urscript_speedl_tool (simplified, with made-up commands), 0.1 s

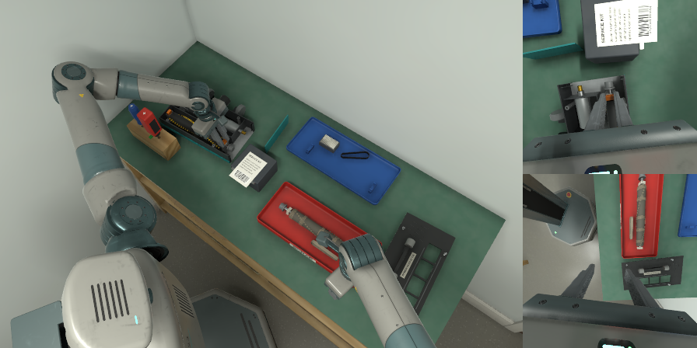R 138 1031 201, 0 100 0, 76 0 65, 72. L -222 1230 746, 15 99 -1, -55 7 -83, 19. Base. Camera 1297, -6 89 44, 100 7 0

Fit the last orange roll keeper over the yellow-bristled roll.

right: speedl(in_tool([-0.001, 0.003, 0.002, 0.00, 0.00, 0.00]), a=5)
right: rq_move(111)
left: speedl(in_tool([0.017, -0.010, 0.008, -0.08, -0.08, -0.08]), a=5)
left: rq_move(255)
set_base([0.000, 0.000, 0.00])
